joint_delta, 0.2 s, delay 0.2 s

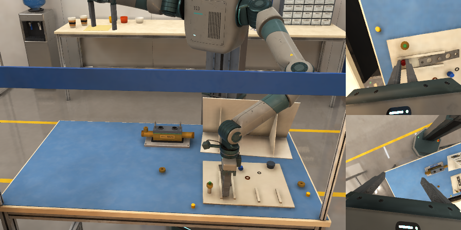R joints 112 80 -80 127 -67 112 -128, 384 -435 519, 0 0 -100, 0 100 0, 128. L joints 62 45 -90 74 -105 65 -28, 635 379 32, 0 0 -100, -87 -48 0, 16. Torso joints 930. Base. Camera 1619 788 889, -74 -49 -45, -55 83 0

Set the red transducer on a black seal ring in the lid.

L515515502540498521522496 B500500500
